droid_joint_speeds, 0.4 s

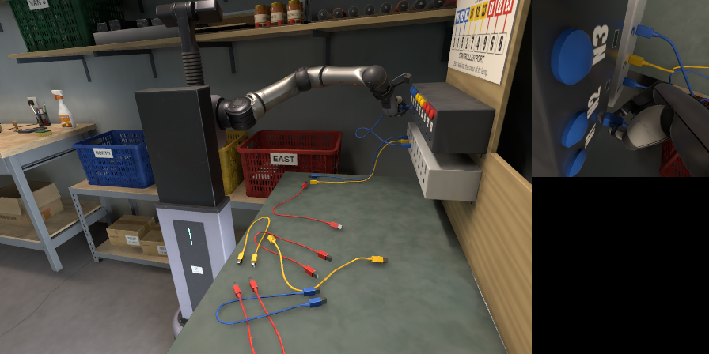R joints 117 41 -106 81 115 -88 92, 211 -727 296, 78 -61 -13, -11 7 -99, 0, tips 8 34 102, 13 52 105, 5 37 53, -8 36 47. Torso joints 735. Base. Camera -978 -591 521, 87 30 -39, 29 -95 -7

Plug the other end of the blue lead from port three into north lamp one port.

[-0.03, 0.06, -0.02, -0.10, 0.04, -0.01, 0.05, 1.00, 0.000, 0.000, 0.000, 0.000, 0.000, 0.000, 0.000, 0.000, 0.000, 0.000, 0.000, 0.000, -0.001, 0.000, 0.000, 0.000]
